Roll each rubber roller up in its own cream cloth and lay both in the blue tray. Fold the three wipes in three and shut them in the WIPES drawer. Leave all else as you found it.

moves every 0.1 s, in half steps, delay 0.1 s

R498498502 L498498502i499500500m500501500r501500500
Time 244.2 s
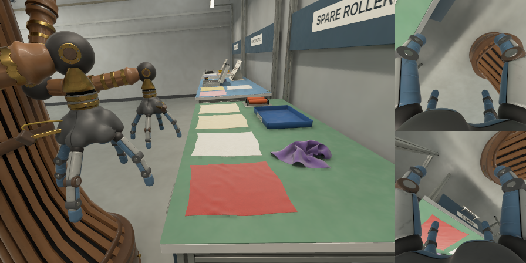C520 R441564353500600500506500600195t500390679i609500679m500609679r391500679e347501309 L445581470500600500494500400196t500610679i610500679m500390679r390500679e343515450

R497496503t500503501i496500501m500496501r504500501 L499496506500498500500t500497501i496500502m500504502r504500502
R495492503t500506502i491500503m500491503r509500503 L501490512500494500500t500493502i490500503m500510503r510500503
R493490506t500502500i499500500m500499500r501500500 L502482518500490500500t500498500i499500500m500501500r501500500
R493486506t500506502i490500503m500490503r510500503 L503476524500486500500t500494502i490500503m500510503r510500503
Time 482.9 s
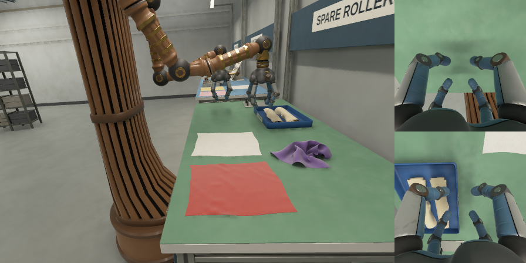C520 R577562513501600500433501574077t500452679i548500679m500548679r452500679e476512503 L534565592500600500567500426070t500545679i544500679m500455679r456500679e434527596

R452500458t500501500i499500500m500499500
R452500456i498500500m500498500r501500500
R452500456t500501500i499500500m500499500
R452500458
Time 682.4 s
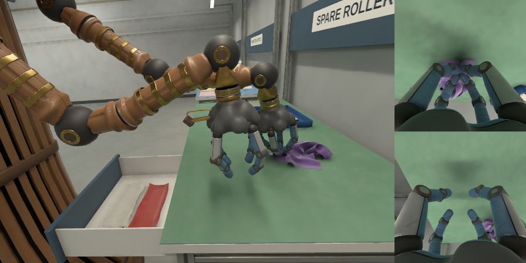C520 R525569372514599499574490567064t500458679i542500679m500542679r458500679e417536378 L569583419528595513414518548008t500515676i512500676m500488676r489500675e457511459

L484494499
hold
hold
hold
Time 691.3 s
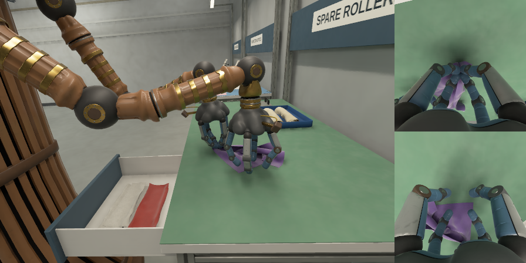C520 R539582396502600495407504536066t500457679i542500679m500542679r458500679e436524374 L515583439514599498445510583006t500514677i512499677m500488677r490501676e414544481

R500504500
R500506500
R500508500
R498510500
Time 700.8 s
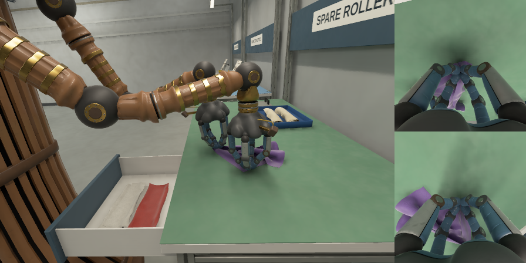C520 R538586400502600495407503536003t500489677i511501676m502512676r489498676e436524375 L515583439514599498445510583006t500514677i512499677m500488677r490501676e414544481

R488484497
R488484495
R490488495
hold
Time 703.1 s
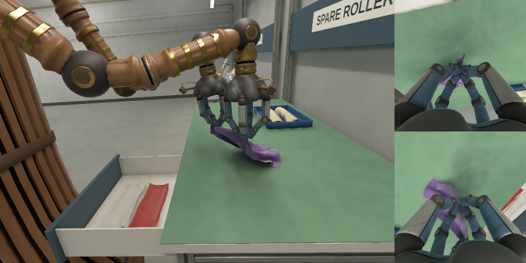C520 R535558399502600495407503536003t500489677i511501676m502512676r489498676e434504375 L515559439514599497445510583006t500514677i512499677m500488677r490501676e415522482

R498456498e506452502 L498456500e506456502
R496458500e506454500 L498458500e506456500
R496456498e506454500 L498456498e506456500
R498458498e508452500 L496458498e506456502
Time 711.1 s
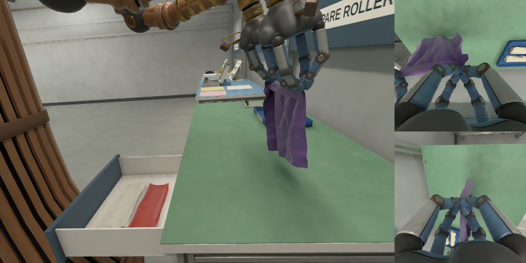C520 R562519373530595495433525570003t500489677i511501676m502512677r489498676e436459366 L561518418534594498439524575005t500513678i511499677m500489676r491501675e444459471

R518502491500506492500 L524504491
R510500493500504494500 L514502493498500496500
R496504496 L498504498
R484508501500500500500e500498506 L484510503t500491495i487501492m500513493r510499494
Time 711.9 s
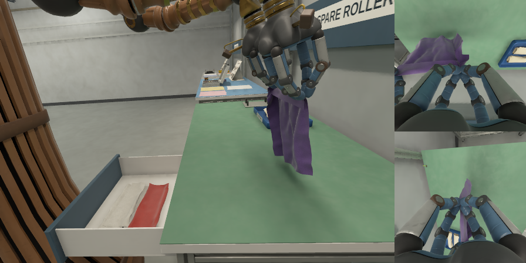C520 R561523371532594493437527573003t500489677i511501676m502512677r489498676e433461366 L562522417536593497439526575006t500513678i511499677m500488677r490501677e444458470

R456524502500500506500 L456524502502500504500m500507497
R450526503500500506500 L450526503500500504500e480518509
R446524503500500506500 L446524505500500504500
R444522505500500508500 L444522505500500506500r505499497
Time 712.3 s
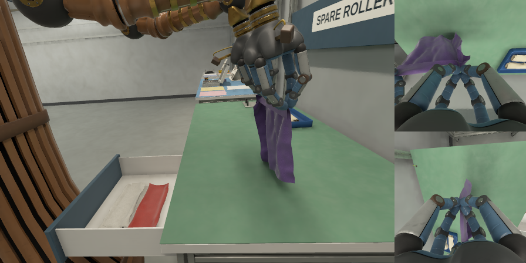C520 R551529372528596494436524573003t500489677i511501676m501512677r489498676e427466365 L551528418534594498438524575006t500514678i511499677m500488678r490501677e437464472

R444522503500500508500 L444522503500500506500
R446522501500500508500 L446524503500500504500t500494497i491501495m500508495r507499496
R448526503500500508500 L446526503500500506500i492501496r506499497
R450528503500500508500 L450528503t500495497i493501496m500506496r505499497
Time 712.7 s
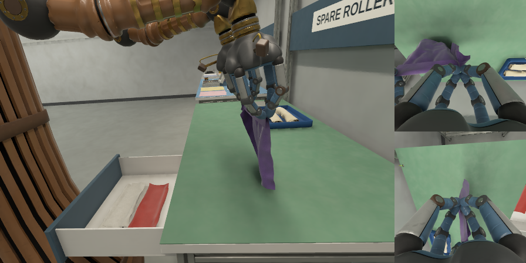C520 R539534372523597494434520573003t500489677i511501676m501512677r489498676e419471364 L539534419530595498437522575005t500514678i511499677m500489678r490501677e428470473

R452532502500500508500 L452532502502500504500
R454534502500500506500 L454536502502500506500
R456538502500500506500 L456536502500500506500
R458540502500500506500 L456540504500498504500
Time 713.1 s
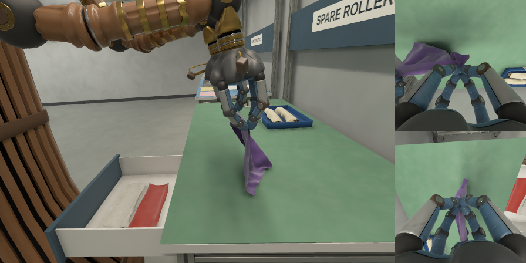C520 R529542373518598494433517573003t500489677i511501676m501512677r489498676e413475363 L529541419527596498437519575006t500514678i511499677m500488677r490501676e420475473

R456542502500500506500 L458542502500498504500
R458540502500500506500 L458542502500500504500
R458542502500500506500 L458542502500500504500
R460542502500500506500 L456544502500500506500
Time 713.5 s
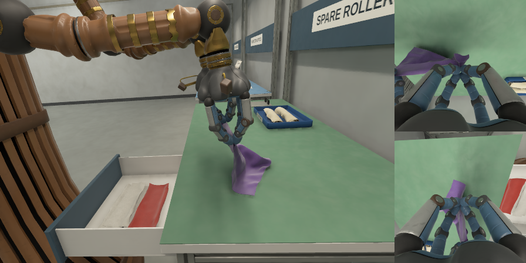C520 R521550374514599494433514573003t500489677i511501676m501512677r489498676e407478362 L521550420524597498436517575006t500514678i511499677m500488677r490501676e413478472

R458542502500500506500 L458542504
R456540502502500506500 L458540504500500504500
R456540502 L456540502500500506500
R456540502500500504500 L456538502
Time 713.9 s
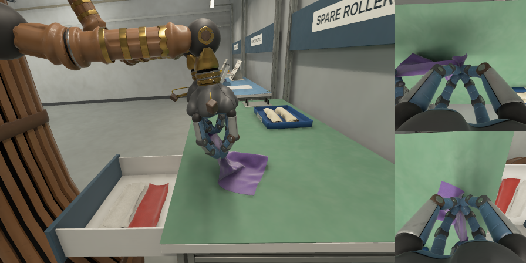C520 R511561374509599495432510573003t500489677i511501676m501512677r489498676e402480361 L511561420520598498435514575006t500514678i511499677m500488677r490501676e406481471

R458540502500500506500 L456540502502500504500
R458540502500500506500 L458540502502500506500
R458538502500500504500 L458540502500500506500
R460538504500500504500 L460538502500500504500
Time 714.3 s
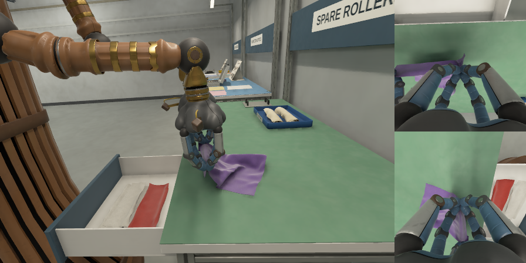C520 R501570375505600495432508573003t500489677i511501676m501512677r489498676e397482359 L502570421516599499435511575006t500514678i511499677m500488677r490501676e400483470

R462536502500500504500 L462534502500500504500
R466530502500500504500 L466532502500500504500
R470526502500500504500 L472528503500500504500
R476524501500500504500 L476524503500500504500
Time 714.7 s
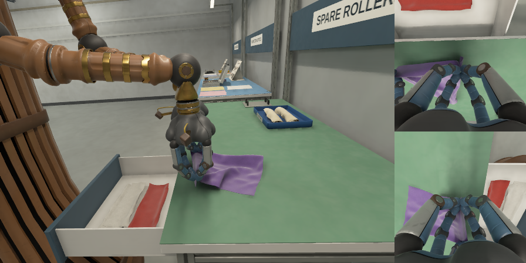C520 R495577375503600495432506573003t500489677i511501676m501512677r489498676e393483358 L495577421513599499434510575006t500514678i511499677m500488677r490501676e395484469

R482520501500500504500 L480518501500500504500
R486514501 L484514501
R490506501 L490508501
hold
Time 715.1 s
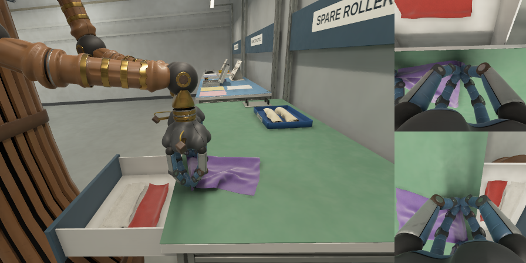C520 R490582375500600495431504573003t500489677i511501676m501512677r489498676e392483358 L490582421511599499434508575006t500514678i511499677m500488677r490501676e393484469

hold
hold
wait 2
R500498500
R500498502
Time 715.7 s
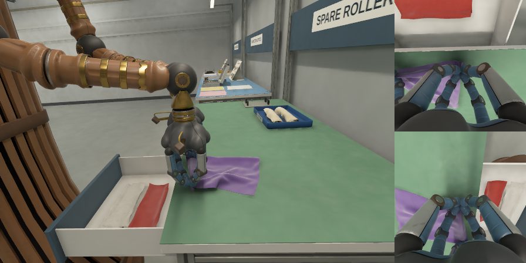C520 R490582375500600495431504573003t500489677i511501676m501512677r489498676e391483358 L490582421511599499434508575006t500514678i511499677m500488677r490501676e393485469

hold
hold
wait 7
R498492496 L500492496
R497486490 L500486492
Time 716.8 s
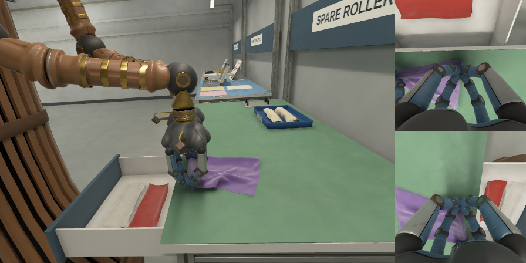C520 R490582376500600495431504573003t500489677i511501676m501512677r489498676e392483358 L490582421511599499434508575006t500514678i511499677m500488677r490501676e393485469

R499480486 L499480488
R499476482 L499476482
R499474478500502502500 L499472478
R497474476 L499474476
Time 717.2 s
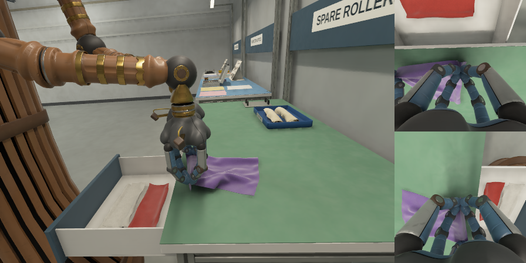C520 R490578373500600495432504573003t500489677i511501676m501512677r489498676e390484357 L491578419511599499434508575006t500514678i511499677m500488677r490501676e394484468

R497478474 L499478476
R497482472 L499480474500500502500
R497484472 L497484472
R497488472 L496488470
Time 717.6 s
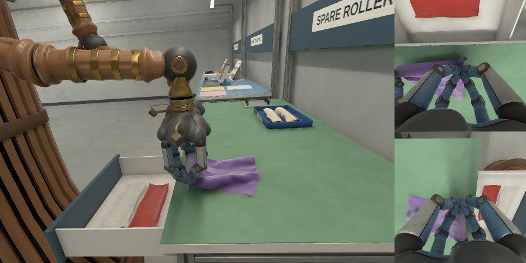C520 R490573366499600495432503573003t500489677i511501676m501512677r489498676e389484356 L491573412510599499434507575006t500514678i511499677m500488677r490501676e396484468

R496490470 L494490470
R494490468 L494490470
R494490468 L494490468e524494499
R494492468 L494490466e526492499
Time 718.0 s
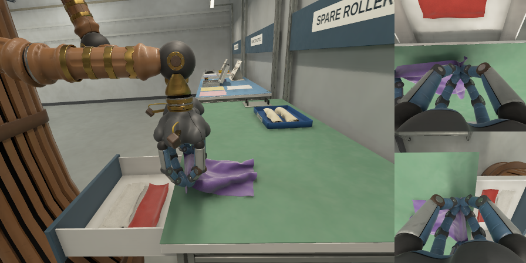C520 R490571360499600495432503573003t500489677i511501676m501512677r489498676e387485354 L490571406510600500434507575006t500514678i511499677m500488677r490501676e399483467

R492494466 L494492466
R492494464 L492494466
R494494466 L494494468
R494494470 L494496470
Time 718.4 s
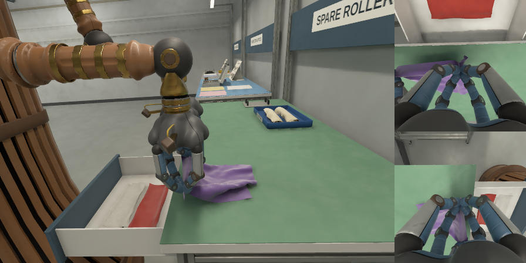C520 R489570353499600495432503573003t500489677i511501676m501512677r489498676e385485353 L489570399510600500434507575006t500514678i511499677m500488677r490501676e403482466

R495496474 L493498474
R495498482 L495498482
R498498492 L498498492
hold
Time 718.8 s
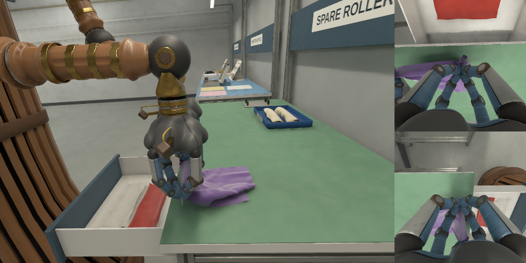C520 R488569347499600495432503573003t500489677i511501676m501512677r489498676e385485352 L488569393510600500434507575006t500514678i511499677m500488677r490501676e406481464

R498498502 L498498502
hold
hold
hold
hold
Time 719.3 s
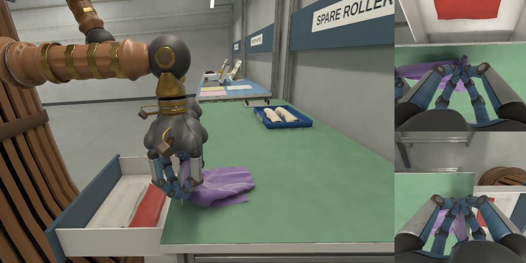C520 R488569347499600495432503573003t500489677i511501676m501512677r489498676e385485352 L488569393510600499434507575006t500514678i511499677m500488677r490501676e406481464

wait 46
R502492500500502498500 L504490502500502498500
R506484500500504498500 L512480501500504498500
R508478500500506498500 L518472499498506500500
R512474501500506498500 L522466499498506500500
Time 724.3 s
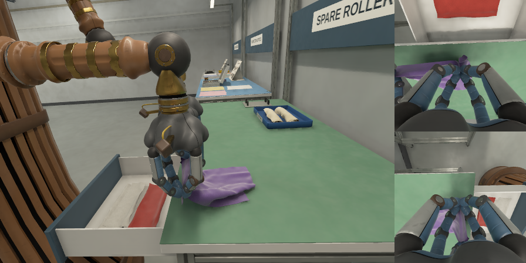C520 R488568347500600495433504574003t500489677i511501676m501512677r489498676e385485352 L489568393511599499435507576006t500514678i511499677m500488677r490501676e407480464

R514470501500508498500 L526460499500508498500
R516464501500510498500 L532456498498510498500
R518460499502512496500 L536454498498510500500
R518460501502512496500 L538450498498510498500
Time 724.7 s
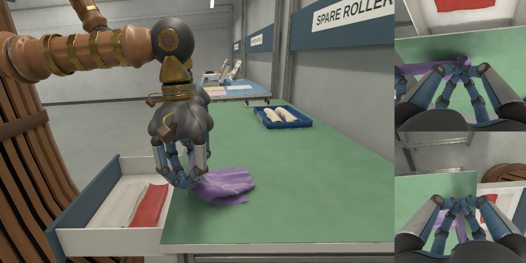C520 R492561347501600495438505578003t500489677i511501676m501512677r489498676e387485352 L496559392511599497440509580006t500514678i511499677m500488677r490501676e411479464

R516460501500512496500e517496511 L542448496498512498500
R516460501500514496500 L542452498498512498500
R514462503500514496500 L544454498498512498500
R514462501500516496500 L542456498498514498500
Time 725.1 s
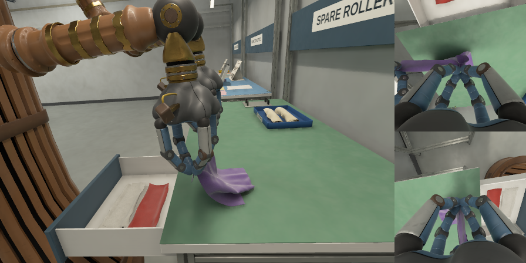C520 R496553347504600495446506584003t500489677i511501676m501512677r489498676e389484353 L506549391512599495447511584006t500514678i511499677m500488677r490501676e419475465

R510464503502518496500 L542460496500518496500
R508464506504522496500 L544462494502522492500
R506466506504524496500 L544462494502524492500t500494497m500508496r506499497
R508466508502524496500 L542464494502524492500e544470504
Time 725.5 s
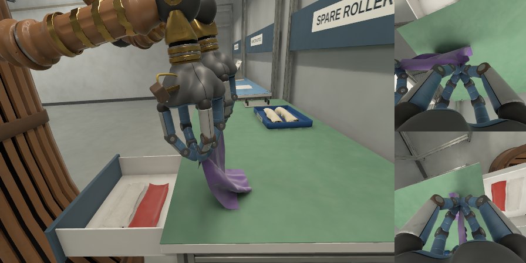C520 R499546347507600496457507590003t500489677i511501676m501512677r489498676e390484354 L514541390514599493457512590006t500514678i511499677m500488677r490501676e427471465

R507468512502524496500 L544464492502524492500t500493497i491501495m500509495r507499496e544470502
R507468514504524496500 L544466490502524492500t500492496i489501494m500511494r509499495e542470496
R507470514504524496500 L541468488502524492500t500490494i487501492m500513492r511499493
R507470514504524496500 L539470488502524492500t500489494i485501491m500515491r513499492
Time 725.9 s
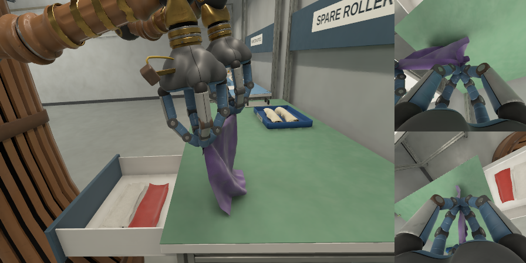C520 R502538349510599497477506597003t500489676i511501676m501512677r488498676e391484355 L526533388519598492478512597005t500513678i511499677m500489677r490501677e436465465

R505472514504524496500 L539472488502524492500t500488493i483501490m500517490r515499491
R505476514504524496500 L537474488500524492500
R507478516504524496500 L535478488500522492500
R507482516504524498500 L533480488502524492500
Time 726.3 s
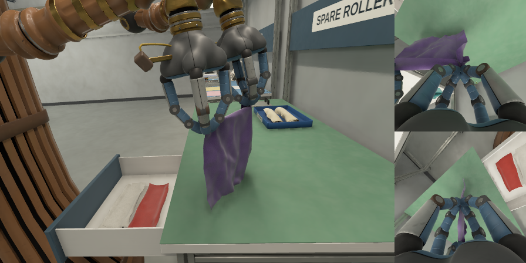C520 R503533352512599497495503600003t500489676i510501676m501512677r488498676e392483355 L535527385522597489497512599004t500513678i511499677m500489677r491501676e443459464

R507484516504524498500 L531484488504524492500t500490494i486501492m500514492r511499493
R509486516506524498500 L529484486504522492500t500489493i484501490m500516490r513499491
R509488516506522498500 L527486485504522492500t500488493m500517490r514499491
R507488516506522496500 L527486487503524490500
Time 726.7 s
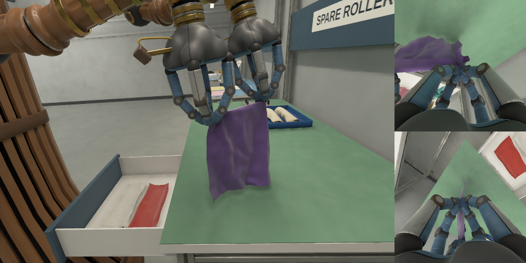C520 R506529356514599498514500599003t500489676i510501676m501512677r488498677e394483357 L543523382526596488515509598004t500513678i511499677m500489677r491501676e448454462

R507488518506524496500 L525486485503524490500
R509488518506524498500 L523488485504522492500
R509490520506522498500 L523488485504522492500
R509492518506522498500 L521492487506522492500
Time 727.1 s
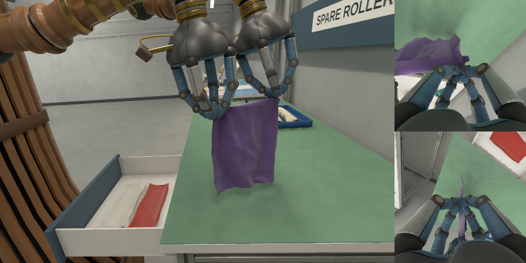C520 R508527359516599500532495595003t500489676i510500676m501512677r488498677e395482358 L550521378529595486533504594004t500513678i511499677m500489677r491501676e452449459

R507494516506520498500 L517494485504520492500
R507494516504518498500 L513492485502518494500
R505496514504516498500 L509494489502514494500
R505496514504514498500 L510494491504512494500t500492496i489501494m500511494r509499495
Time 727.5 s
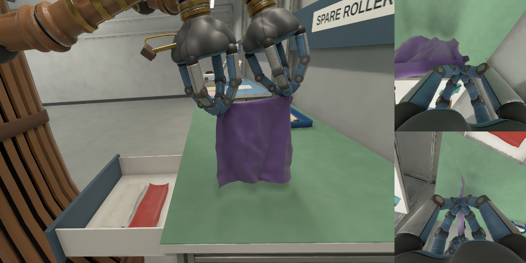C520 R510526363518598501546491588002t500490676i510500676m501512677r488498677e396482359 L554520374532594484547499588004t500513678i510499677m500489677r491501676e455446457

R503496510502510498500 L508496494502510496500t500495498i494501497m500506497r504499498
R502498508502508498500 L504498494502508498500
L500498498i493501496m500507496
R498498502 L498498500500502498500t500494497r506499497
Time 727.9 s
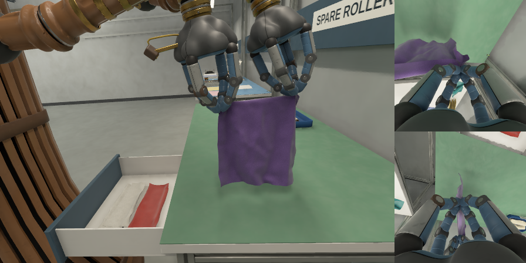C520 R512526365519598502553488584002t500490676i510500676m501512677r488498677e396482360 L557520372533593483554496584005t500513679i511499678m499489678r490501677e456443455

hold
hold
hold
hold
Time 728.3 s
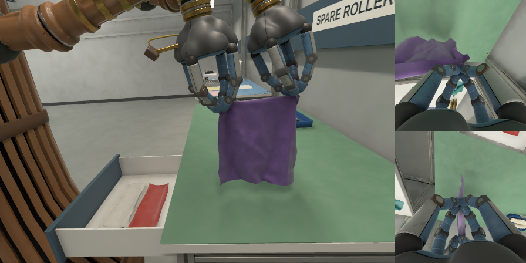C520 R512526365519598502554488584002t500490676i510500676m501512677r488498677e396482360 L557520372534593483555495584005t500513679i511499678m499488678r490501677e456444455

hold
R496498502
hold
hold
hold
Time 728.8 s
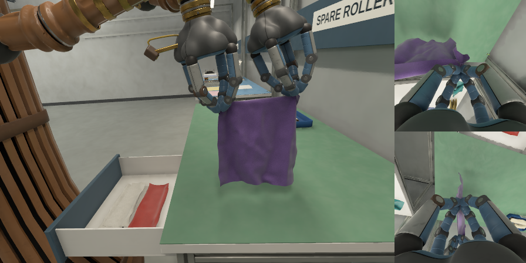C520 R512526365519598502553488584002t500490676i510500676m501512677r488498677e396482360 L557520372534593483555495584005t500513679i511499678m499488678r490501677e456444455

hold
R498504506500502500500 L496502508
R497510514 L495508516
R495514520 L493514522500500502500
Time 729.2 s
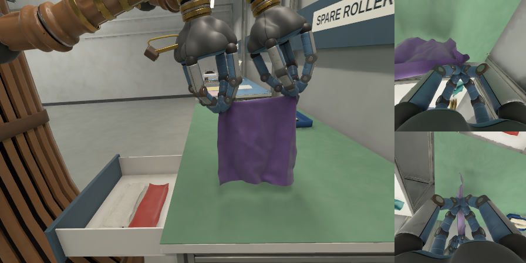C520 R512526365519598502554488583002t500490676i510500676m501512676r488498677e396482360 L557520373534593483555495584005t500513679i511499678m499488678r490501677e456444456

R493518524 L493518524
R491522528502500500500 L493520528502500502500
R492524532 L492522532
R490526537502500500500 L490526539502498502500
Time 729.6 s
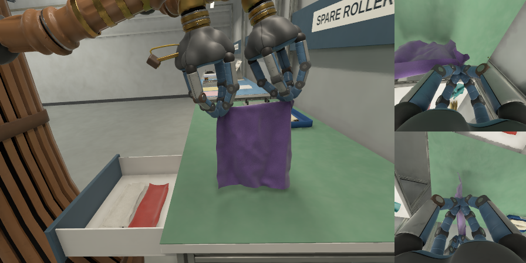C520 R511530370519598502554488583002t500490676i510500676m501512676r488498677e395482360 L556524378532593484555496584005t500513679i511499678m499488678r490501677e455446458

R490526543502500500500 L488528545504498502500
R488528547502500500500 L488528549504500502500
R488528549502500500500 L489528551504500504500
R489526551504500500500 L487528553504500504500
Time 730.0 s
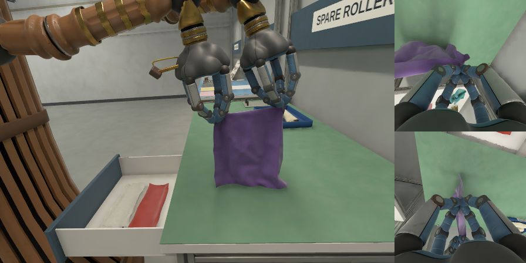C520 R509537379519598503554487583002t500490676i510500676m501512676r488498677e393482361 L554531387531594486554494584005t500513679i511499678m499488678r490501677e452450463

R489526551 L487526553504500504500e495506526
R488526549502500500500 L487528551
R488528547502498500500 L489530551504500504500
R488528545504498500500 L489532551
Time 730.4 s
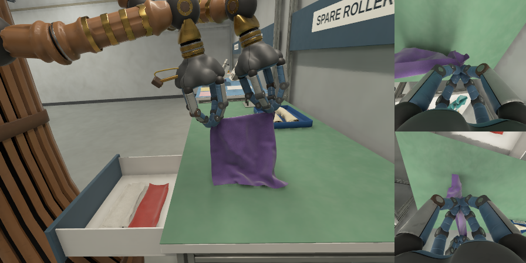C520 R507543390518598505555486583002t500490676i510500676m501512676r488498677e392483363 L552537398529595489554494584005t500513679i511499678m499488678r490501677e449453470

R488532543 L488532547502498502500
R490534543502500500500 L486536547502498502500
R490534543502500500500 L488536545
R490536539 L490538545504500500500
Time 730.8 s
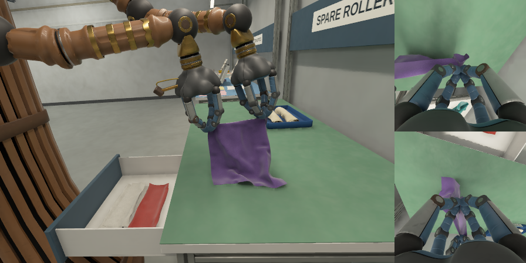C520 R505551400518598507554485583002t500490676i510500676m501512676r488498677e392482365 L549545409527596491554493584005t500513679i511499678m499488678r490501677e446457474

R490536539504500500500 L488538543
R488536541 L488538543502500502500
R488536541e509492522 L488538545502500502500
R490534541502500500500e511492523 L488538545
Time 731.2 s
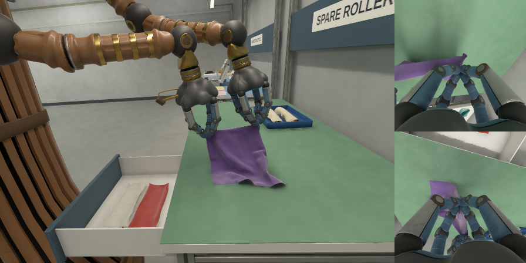C520 R503559409517598508554484582002t500490676i510500676m501512676r488498677e393482367 L548554419526596492554492584005t500513679i511499678m499488678r490501677e443459477

R490532543 L488536547504500500500
R490532541502500500500 L486536547
R488532541504498502500 L488534545
R488532543 L488536547502498500500
